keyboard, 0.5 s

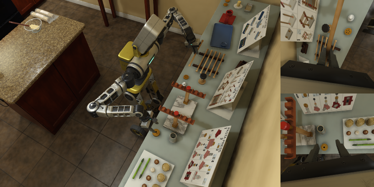R -27 1309 552, 43 89 -15, -33 0 -94, 55. L 326 1299 1177, 36 91 -19, -80 41 44, 10. Base. Camera 1572, -8 84 53, 100 10 0

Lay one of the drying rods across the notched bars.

L> a51 r13 s106 x10
